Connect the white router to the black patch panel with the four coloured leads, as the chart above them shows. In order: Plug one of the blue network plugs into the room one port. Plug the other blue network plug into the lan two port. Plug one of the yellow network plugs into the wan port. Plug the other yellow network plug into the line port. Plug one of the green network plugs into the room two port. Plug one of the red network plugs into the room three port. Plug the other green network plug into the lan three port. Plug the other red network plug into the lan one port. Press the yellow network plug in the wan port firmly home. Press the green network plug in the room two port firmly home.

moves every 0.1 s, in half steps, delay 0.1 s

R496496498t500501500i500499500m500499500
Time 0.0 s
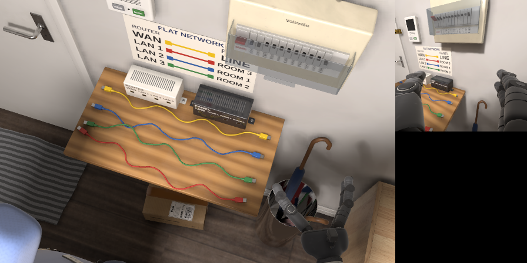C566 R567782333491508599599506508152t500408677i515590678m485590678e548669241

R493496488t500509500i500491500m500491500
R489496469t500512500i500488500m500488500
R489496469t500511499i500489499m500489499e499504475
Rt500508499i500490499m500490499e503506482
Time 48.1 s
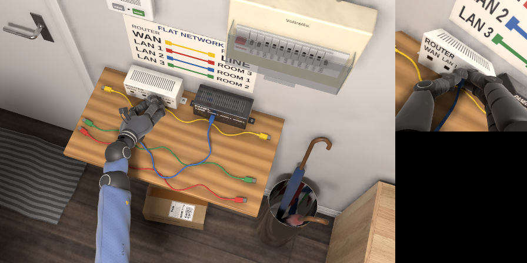C566 R455849428531539586588454489000t500489676i515498673m485516679e439811243

hold
hold
Rt500513494i500495498m500486495
R495494494t500499500i500499500m500499500
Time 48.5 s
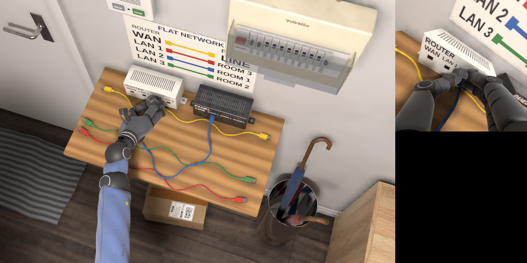C566 R455849428531539587588454489000t500489675i515499673m485516679e439811242

Rt500499500i500501500m500501500
R496496495t500498500i500503500m500502500
R499496498t500497499i500504500m500503499
R497494500t500501499i500500499m500498499
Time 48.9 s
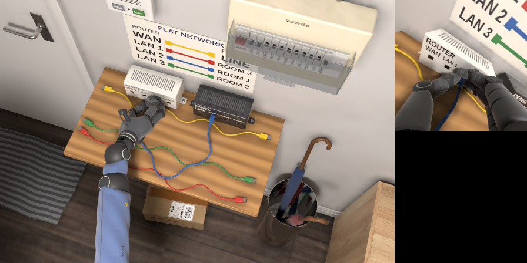C566 R454848428531539587588454489001t500486676i515500673m485519680e439811242

R494480495t500493500i500512502m500506499
R483462488t500484501i500524504m500513499
R463446488498500504500t500482501i500527504m500516499e508494491
R442442494497500510500t500487501i500520503m500509500e501498502
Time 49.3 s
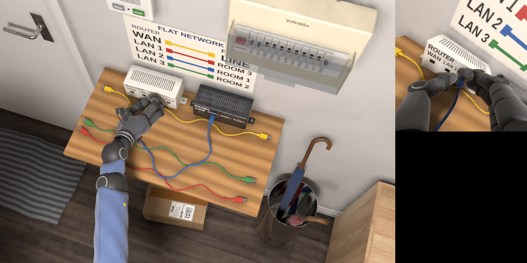C566 R452843426531539587588454489024t500476676i515516676m485527678e439811240

R422454507495500514500t500494500i500511501m500503500e485512517
R406470519495500516500e470524533
R402488530495500519500t500499500e461530545
R401506536493500521500i500501500e454532551
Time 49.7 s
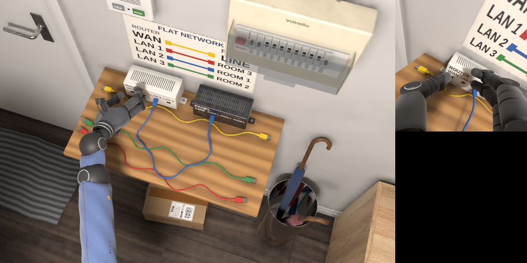C566 R434835429527545585593464490043t500467677i515531678m485533678e436813244

R409520540492498519500e450532554
R419532542493498518500e449530552
R441540538495500516500e454524546
R460542531495500514500e464516535
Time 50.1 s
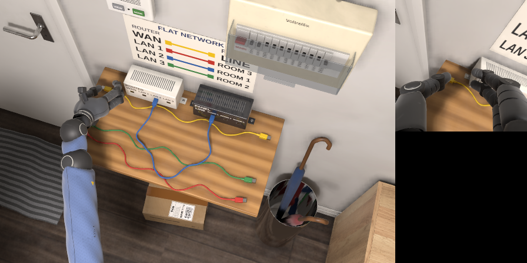C566 R416842438520553583597477491044t500466677i515532678m485533678e424821255

R480534520497498510500e480508523
R491524512499498506500e490504513
R498512504
hold
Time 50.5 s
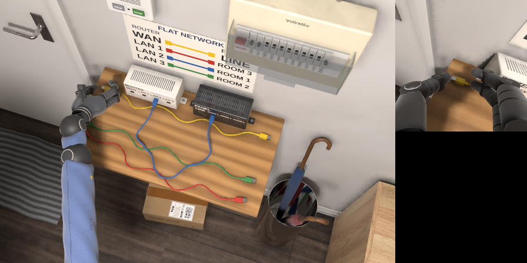C566 R412849443516555582598483492044t500466677i515532678m485533678e419823261

R499498498
hold
hold
hold
R499494518498500501500
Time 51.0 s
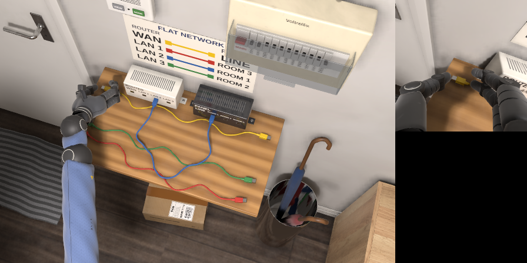C566 R412850443516555582598483492044t500466677i515532678m485533678e419823261

R499496538
R497502538
R496510524
R497516510
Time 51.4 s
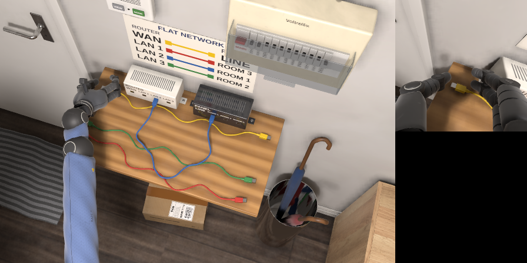C566 R412850449515556581598484492044t500466677i515532678m485533678e417824267

R499520498e502498503
R499516496
R499510496
R494504492500504500500
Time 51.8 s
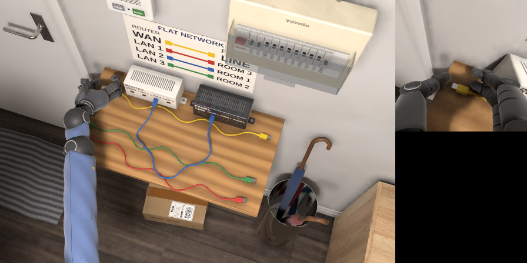C566 R412855451515556581598484492044t500466677i515532678m485533678e417824268

R493498485500510500500
R494498466500518500500
R498498448500528500500e478510479
R502496438499534498500e478510482
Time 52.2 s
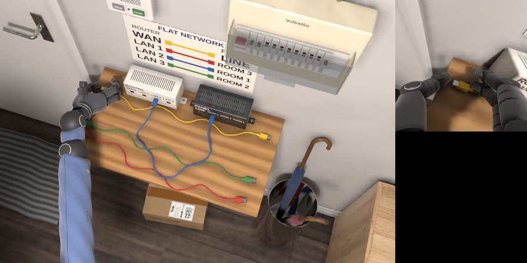C566 R412856447521556580598485485044t500466677i515532678m485533678e414825266

R505498435499536498500e474510490
R505500448500530500500e478508497
R505496464500522497500
R503482480
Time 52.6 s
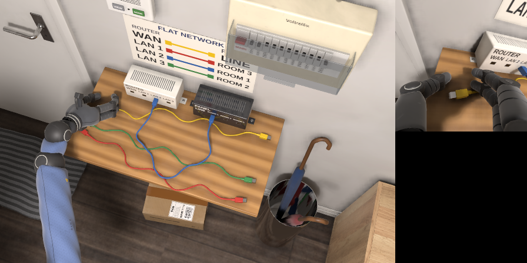C566 R413855434538557573592485464044t500466677i515532678m485532678e409827262

R501470494t500504500i500496500m500495500
R502474499500488497500t500505500
R502484499500472497500t500505500i500496500m500495500
R504488495503464498500t500504499m500497499e563476444
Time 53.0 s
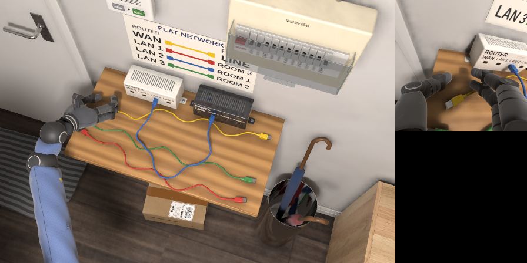C566 R414851432538556574592483465036t500470677i515529678m485528678e413825258

R501492492503460498500t500511497i500492498m500492498
R499494493500460497500t500501500i500499500m500499500
R501492494500460497500t500498501
R501494494502460499500m500503501e578456480
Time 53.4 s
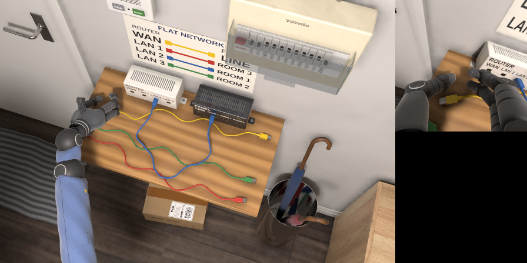C566 R414850431518554582598480492026t500476676i515525677m485524677e426819250

R499494493502460499500
R501494492502460499500t500499500
R501494492500460497500
R499496493500460497500
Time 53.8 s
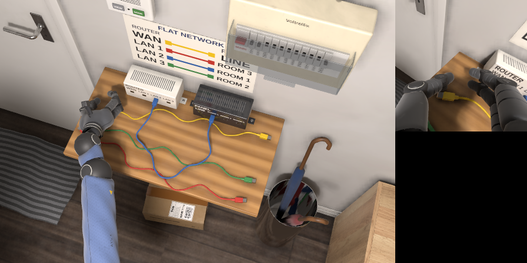C566 R414849431498553585596478516031t500473677i515527678m485526678e438812248

R501496494502460499500
R501494494502460499500e572444525
R502496493500460497500
R501496492500460497500
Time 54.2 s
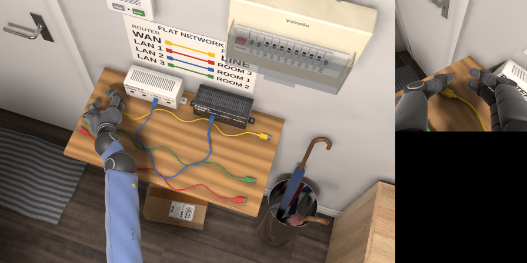C566 R413849430473553581586475545032t500472676i515527678m485526678e456799253

R499496493499460498500
R499496496500460497500
R499498496500462497500
R501498494499462496500
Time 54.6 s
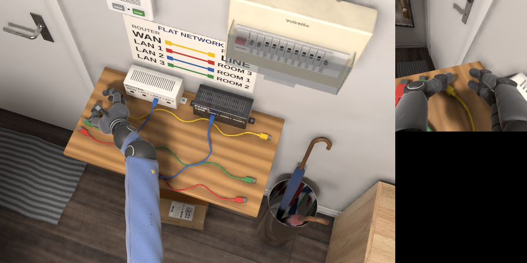C566 R413849429453553570569472567032t500472676i515527678m485526678e465790262

R501496494499460496500
R498496494500460497500
R499496496500462497500
R499496496499462496500
